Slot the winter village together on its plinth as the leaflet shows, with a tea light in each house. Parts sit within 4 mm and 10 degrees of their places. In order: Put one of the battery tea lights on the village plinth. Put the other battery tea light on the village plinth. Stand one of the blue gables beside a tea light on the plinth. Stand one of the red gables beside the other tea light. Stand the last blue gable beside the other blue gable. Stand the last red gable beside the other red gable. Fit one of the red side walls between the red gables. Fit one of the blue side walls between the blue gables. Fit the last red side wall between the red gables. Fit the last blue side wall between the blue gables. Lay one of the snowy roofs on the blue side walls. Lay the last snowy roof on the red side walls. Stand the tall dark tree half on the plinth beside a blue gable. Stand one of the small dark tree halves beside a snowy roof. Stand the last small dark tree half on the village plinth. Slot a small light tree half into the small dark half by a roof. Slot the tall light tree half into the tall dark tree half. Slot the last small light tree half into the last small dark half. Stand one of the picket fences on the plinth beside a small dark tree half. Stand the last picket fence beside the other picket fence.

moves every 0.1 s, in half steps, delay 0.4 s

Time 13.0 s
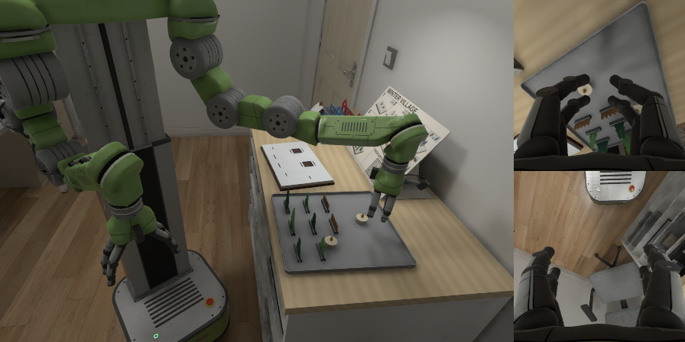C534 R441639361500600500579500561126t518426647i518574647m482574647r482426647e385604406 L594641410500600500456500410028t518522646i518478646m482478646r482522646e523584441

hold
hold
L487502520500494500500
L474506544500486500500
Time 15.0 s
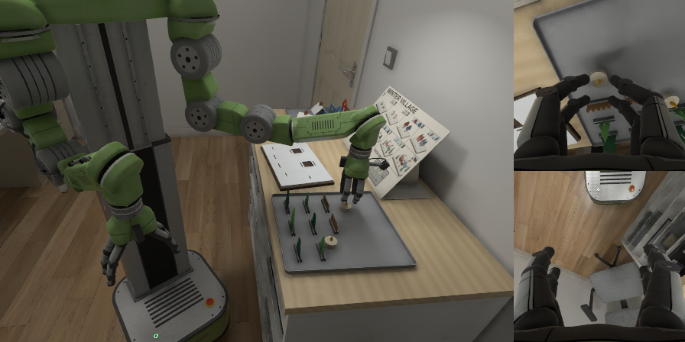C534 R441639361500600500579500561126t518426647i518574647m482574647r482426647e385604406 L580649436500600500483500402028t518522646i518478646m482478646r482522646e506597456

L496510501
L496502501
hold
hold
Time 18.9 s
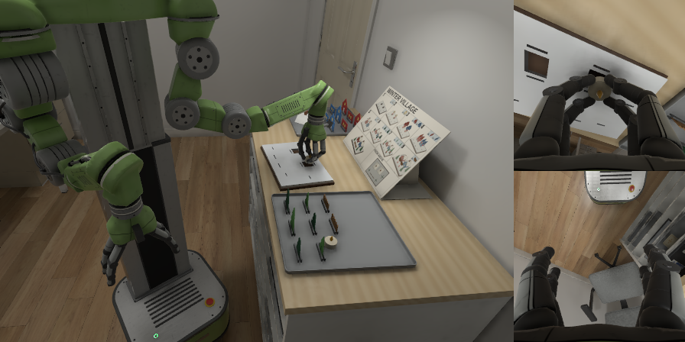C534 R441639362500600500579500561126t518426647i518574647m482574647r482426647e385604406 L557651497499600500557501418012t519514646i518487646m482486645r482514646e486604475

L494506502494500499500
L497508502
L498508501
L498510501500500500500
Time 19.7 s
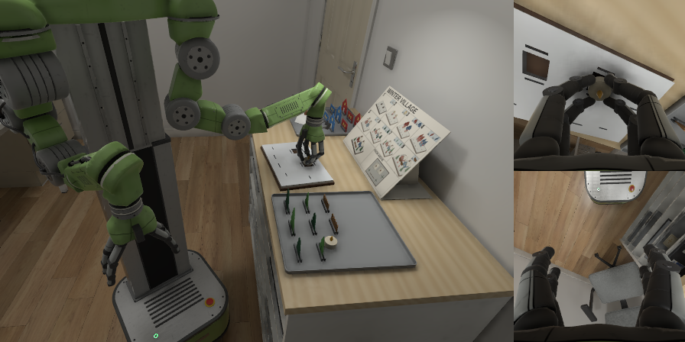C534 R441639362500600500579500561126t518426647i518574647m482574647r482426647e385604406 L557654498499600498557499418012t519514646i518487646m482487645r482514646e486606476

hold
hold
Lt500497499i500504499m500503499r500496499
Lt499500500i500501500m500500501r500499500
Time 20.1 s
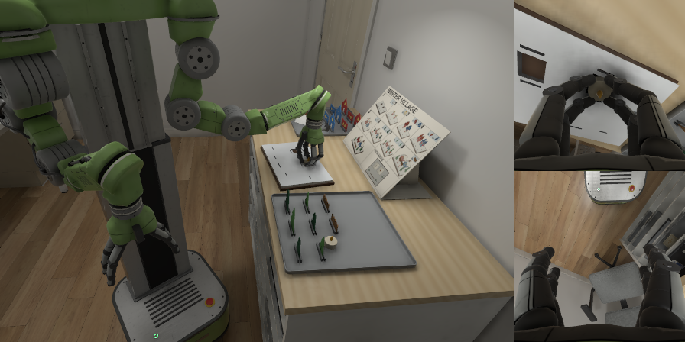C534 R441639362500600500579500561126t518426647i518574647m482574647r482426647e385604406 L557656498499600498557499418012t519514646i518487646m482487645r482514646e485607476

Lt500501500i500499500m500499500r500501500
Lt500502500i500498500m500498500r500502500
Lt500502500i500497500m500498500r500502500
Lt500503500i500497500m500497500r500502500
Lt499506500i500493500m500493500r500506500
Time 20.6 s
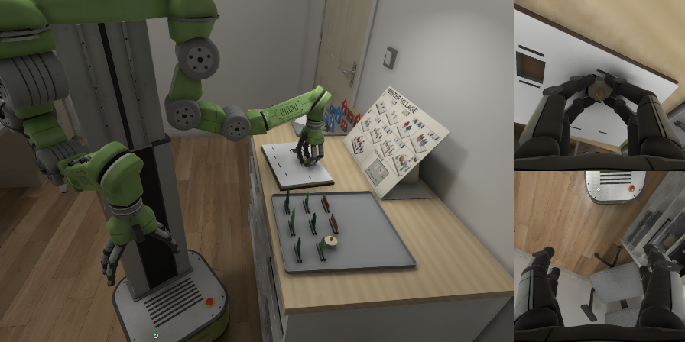C534 R441639362500600500579500561126t518426647i518574647m482574647r482426647e385604406 L557656498499600498557499418013t519515646i518486646m482486646r482515646e485607476

Lt499507500i500492500r500506499
Lt499504500i500492501r500504500
Li500494501m500498501
hold
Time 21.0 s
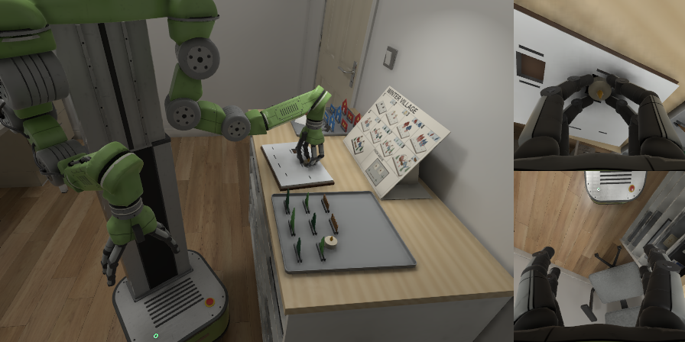C534 R441639362500600500579500561126t518426647i518574647m482574647r482426647e385604406 L557656498499600498557499418018t519518646i518483646m482483646r482518647e485607476

L497496502
L498484501
L497462499i500501500
L498446482i500502500
L498440453i500503500
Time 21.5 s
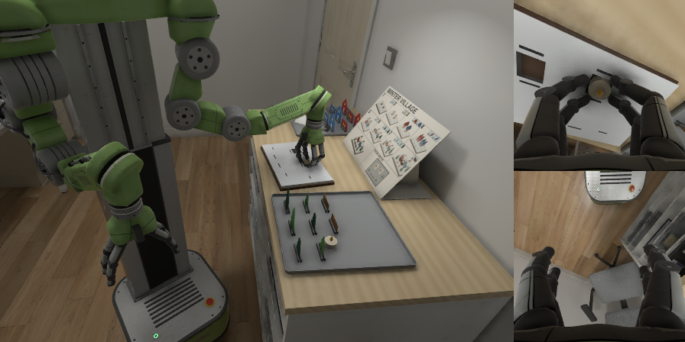C534 R441639361500600500579500561126t518426647i518574647m482574647r482426647e385604406 L557656498499600498557499418030t518523646i518476646m482477647r482523647e485607476

L500450423
L501468403
L502484394
L502488394500500500500
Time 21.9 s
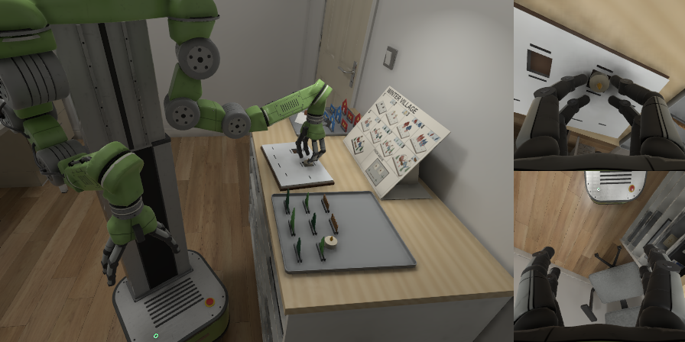C534 R441639362500600500579500561126t518426647i518574647m482574647r482426647e385604406 L557649497499600498557499418032t518523646i518475647m482477647r482523647e486603475

L503488392
L502488394
L502490394
L501490392
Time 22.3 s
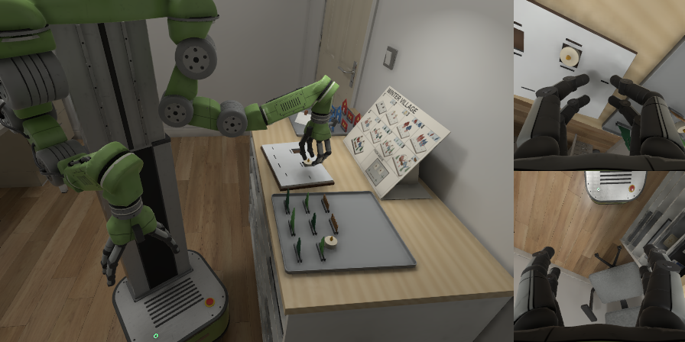C534 R441639361500600500579500561126t518426647i518574647m482574647r482426647e385604406 L557642478499600499557500418029t518523646i518477647m482477647r482523647e484600470

L502488391
L502492394
L502496394499500498500e524492460
L502500394e523486459
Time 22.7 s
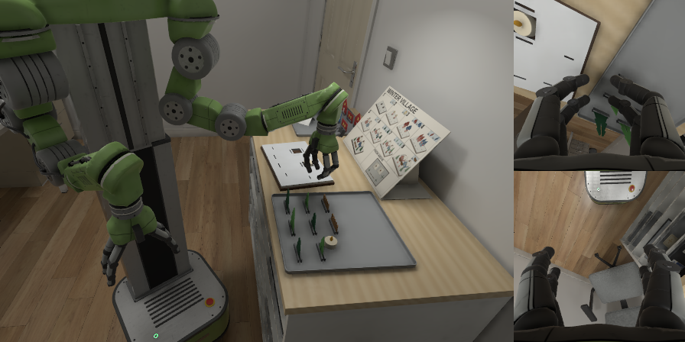C534 R441639361500600500579500561126t518426647i518574647m482574647r482426647e385604406 L558640454499600500557500418029t518523646i518477647m482477647r482523647e486600464

L502502394e525488455
L502504394499500498500e527492451
L503512402
L502524420
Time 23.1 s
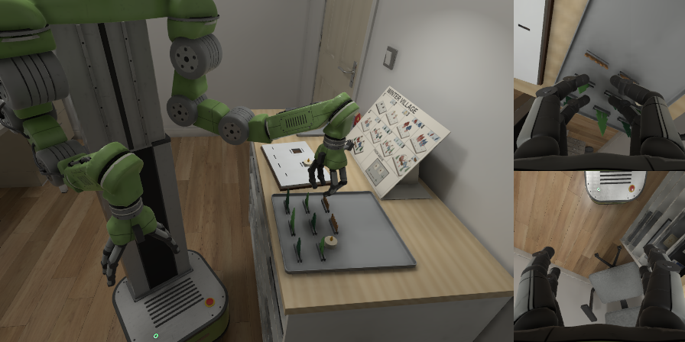C534 R441639361500600500579500561126t518426647i518574647m482574647r482426647e385604406 L559638430499600500557500418029t518523646i518477647m482477647r482523647e491599456

L502530441
L501526461
L498516479
L498506494
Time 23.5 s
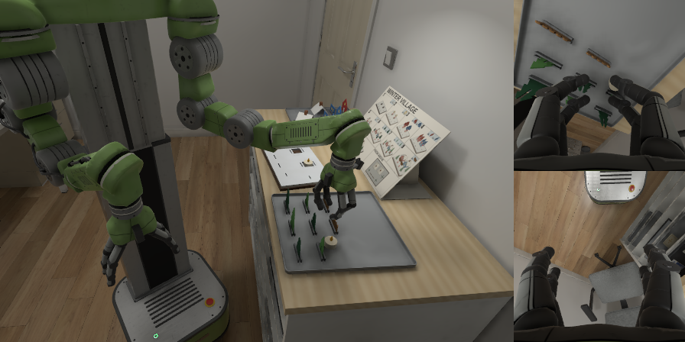C534 R441639361500600500579500561126t518426647i518574647m482574647r482426647e385604406 L559639410499600501557501418029t518523646i518477647m482477647r482523647e496597446

hold
hold
hold
hold
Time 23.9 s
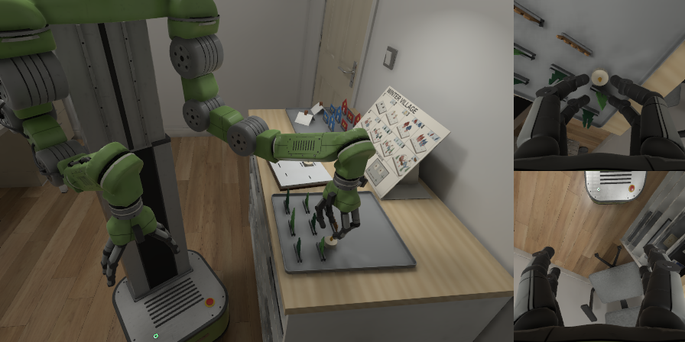C534 R441639361500600500579500561126t518426647i518574647m482574647r482426647e385604406 L560646397500600500557501418029t518523646i518477647m482477647r482523647e499600441

hold
L499498503
L501498504
hold
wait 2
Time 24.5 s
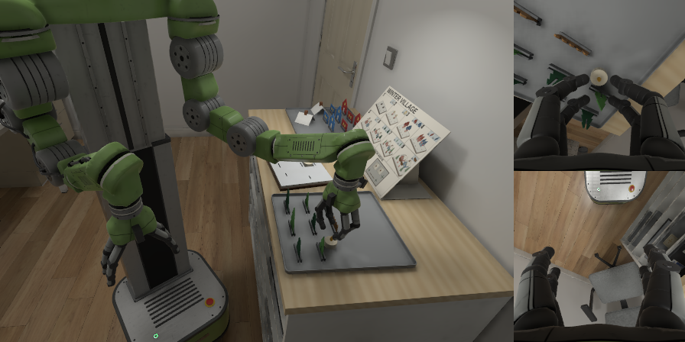C534 R441639361500600500579500561126t518426647i518574647m482574647r482426647e385604406 L560646397500600500557500418029t518523646i518477647m482477647r482523647e499600441

L497516499
L498534501
L498542501
L498542501
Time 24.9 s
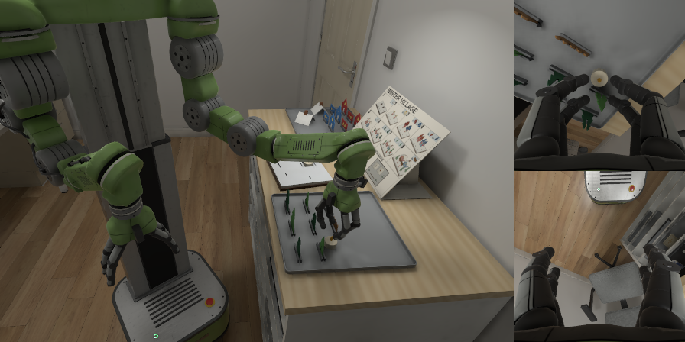C534 R441639361500600500579500561126t518426647i518574647m482574647r482426647e385604406 L560646398500600500557500418029t518523646i518477647m482477647r482523647e499600441

L497536499
L498524501
L498512501
hold
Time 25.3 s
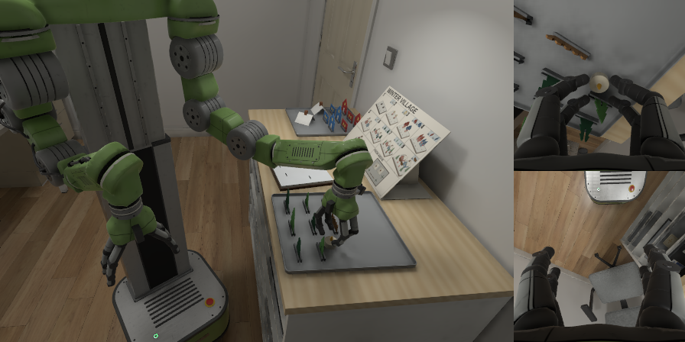C534 R441639361500600500579500561126t518426647i518574647m482574647r482426647e385604406 L560653397500600500557500418029t518523646i518478647m482477647r482523647e499603442

hold
hold
Lt500495500i500506500m500506500r500494500
Lt500489500i500510500m500511500r500489500
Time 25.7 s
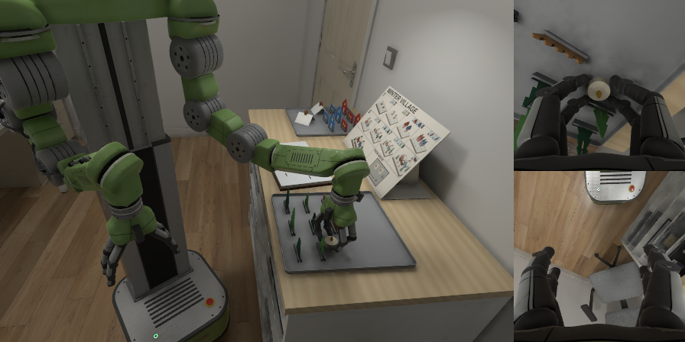C534 R441639361500600500579500561126t518426647i518574647m482574647r482426647e385604406 L560658397500600500557500418029t518523646i518477647m482477647r482523647e498606442

Lt500497500i500505499m500505499r500495499
Lt500494498i500510496m500511496r500490496
Lt500496498i500509497r500492497
Li500506498m500506498r500493498
Li500505499r500495499
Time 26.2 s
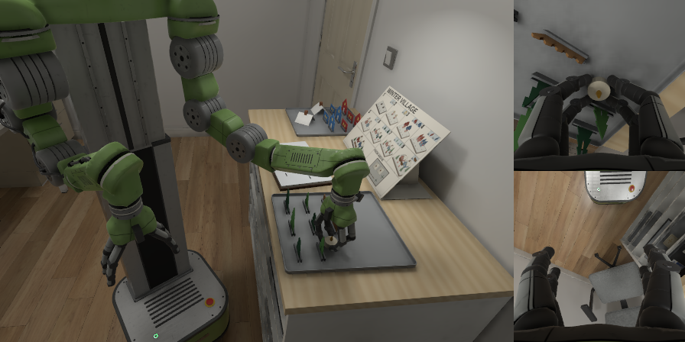C534 R441639361500600500579500561126t518426647i518574647m482574647r482426647e385604406 L560658397500600500557500418017t518516647i518483647m482483647r482517647e498606442

hold
hold
L498474501
L498446501
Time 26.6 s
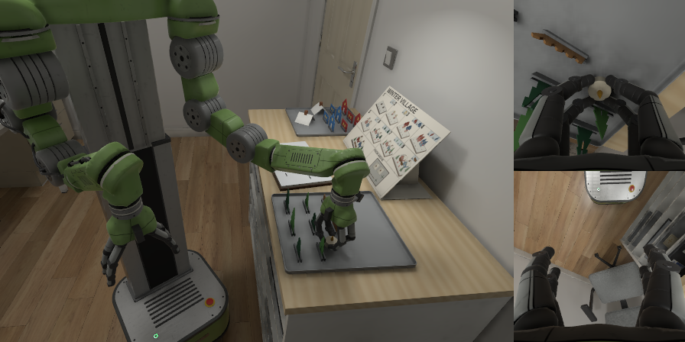C534 R441639361500600500579500561126t518426647i518574647m482574647r482426647e385604406 L560658397500600500557500418014t518516646i518485646m482486645r482515646e498606442

L497422507
L498412518
L501434552
L502470587t500495498i500507498m500506498r500493498
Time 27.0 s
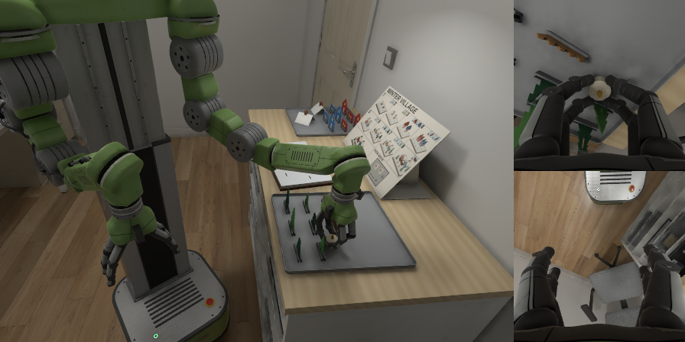C534 R441639361500600500579500561126t518426647i518574647m482574647r482426647e385604406 L561654397500600500557500418014t518515646i518485646m482485646r482515646e498605442

L503490606t500494498i500508497m500507498r500492497
L500498610502500499500
L498502609
L496504610m500507498
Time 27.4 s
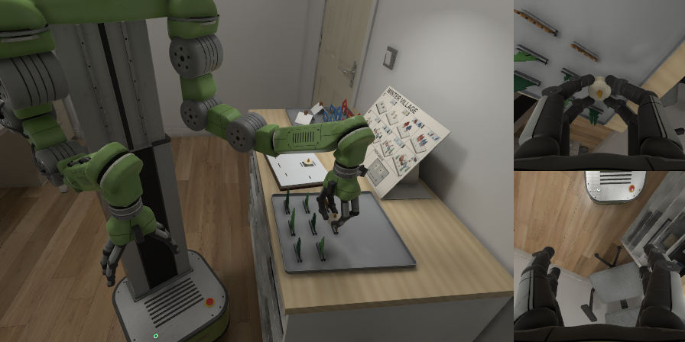C534 R441639361500600500579500561126t518426647i518574647m482574647r482426647e385604406 L561640405500600499557499418014t518515646i518485646m482485646r482515646e498598444

L495504609
L495504609
L492502608
L490502609e481506529
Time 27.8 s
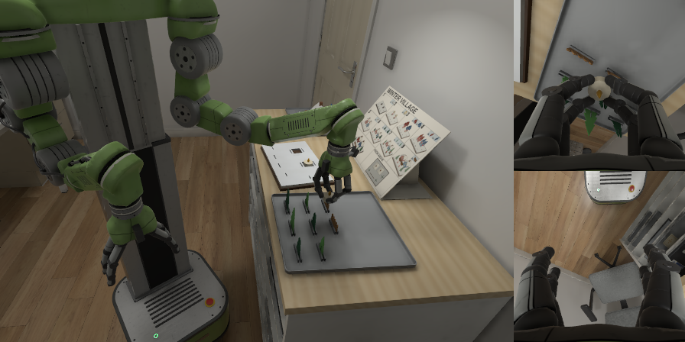C534 R441639362500600500579500561126t518426647i518574647m482574647r482426647e385604406 L561640428501600499557499418014t518515646i518485646m482486646r482514646e492599455

L488504609e484508527
Re500498500 L486504610e486512526
L485502608e489506524
L484502606e491500523
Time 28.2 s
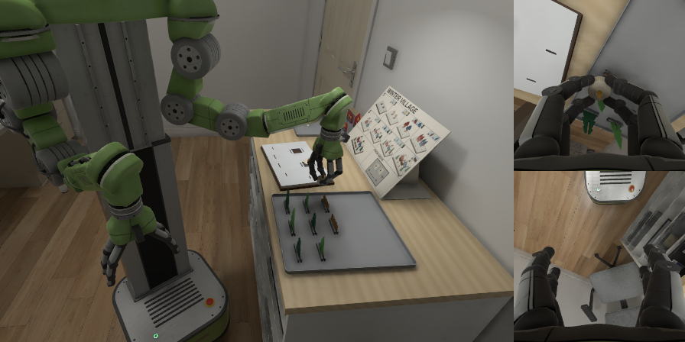C534 R441639361500600500579500561126t518426647i518574647m482574647r482426647e385604406 L560640451501600499557499418014t519515646i518485646m482486646r482514646e487599463

L484502606502500499500
L481504606
L480502604
L478504605
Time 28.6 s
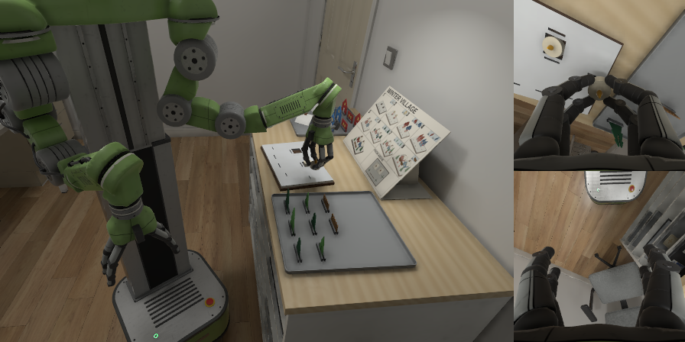C534 R441639361500600500579500561126t518426647i518574647m482574647r482426647e385603406 L558641475501600499557499418014t519515646i518485646m482486646r482514646e484601469

L477512604
L477522596
L479528585
L483530569
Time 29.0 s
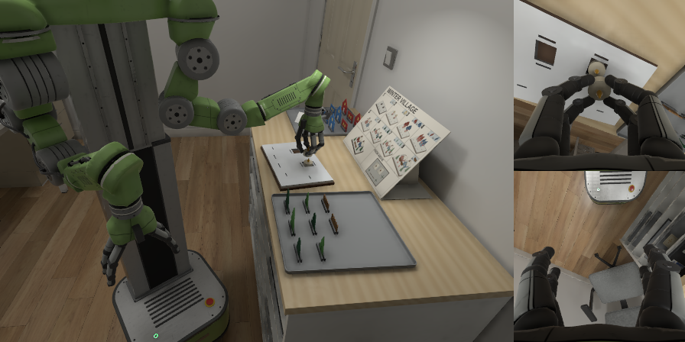C534 R441639362500600500579500561126t518426647i518574647m482574647r482426647e385603406 L554642498502600499557498418014t519515646i518485646m482486646r482514646e483600474

L486528548
L491522530503500498500
L494510513t500495498i501507498m501506498r501494498
L497502502t500496499i501505499m501504499r501496499
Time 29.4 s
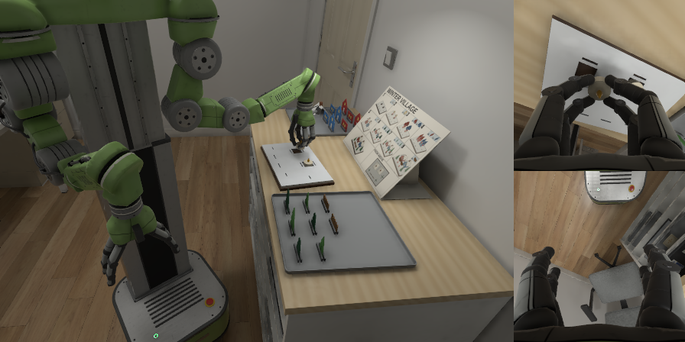C534 R441639362500600500579500561126t518426647i518574647m482574647r482426647e385603406 L550647518501600499557499418014t519515646i518485646m482486646r482514646e484601480

Lm501504499r501496499
Li501506498m501504499r501496499
Li501506498m501505499r501495499
hold
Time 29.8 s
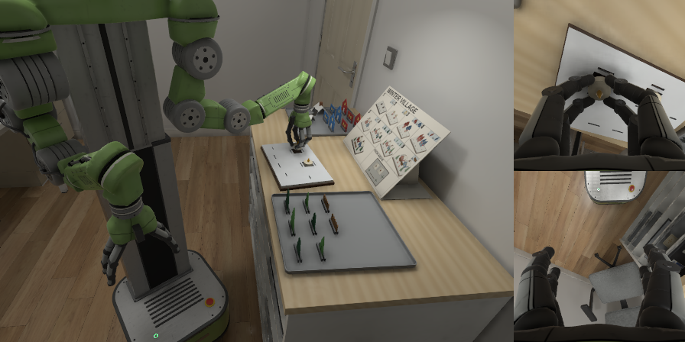C534 R441639362500600500579500561126t518426647i518574647m482574647r482426647e385603406 L549651524502600500557499418014t519515646i518485646m482486646r482514646e484603482

hold
L496498498
hold
hold
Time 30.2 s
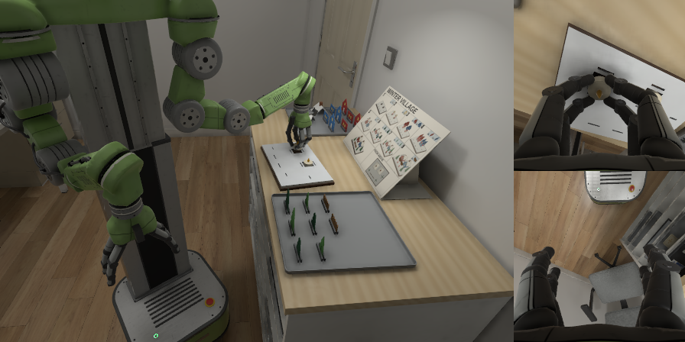C534 R441639362500600500579500561126t518426647i518574647m482574647r482426647e385603406 L549652524502600501557499418014t519515646i518485646m482485647r482515646e484603482

hold
L502506499497500509500
L501514497495500518500
L501516497i501506498m501505498r501495498
L500512500
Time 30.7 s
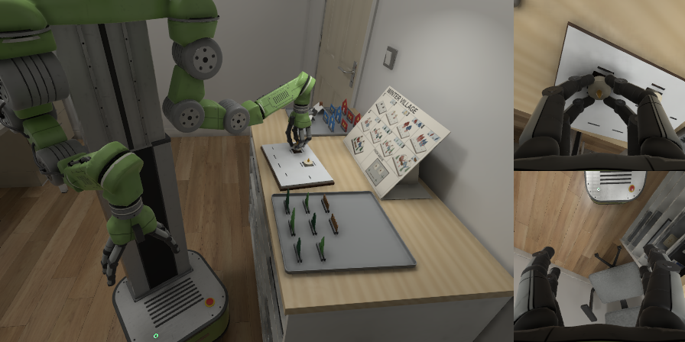C534 R441639362500600500579500561126t518426647i518574647m482574647r482426647e385603406 L548652523502600501557499418014t519515646i518485646m482486647r482515646e484603482

L497508499500500500500
L496506501i501506498m501504498r501495498
L497504499i501506497m501504498r501495498
Li501506497m501504498r501496498
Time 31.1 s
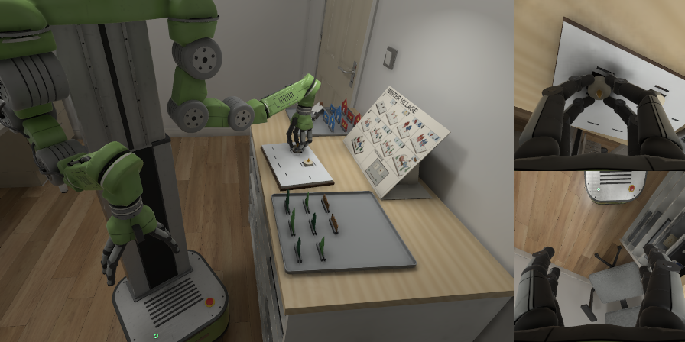C534 R441639362500600500579500561126t518426647i518574647m482574647r482426647e385603406 L549654523494600498557502418014t519515646i518485646m482486647r482515646e487602484

Li501506498m501505499r501496499
Li501506498m501505498r501496498
Lt499497499i501505499m501503499r501497499
Lt500499500i500502500m500501500r500499500
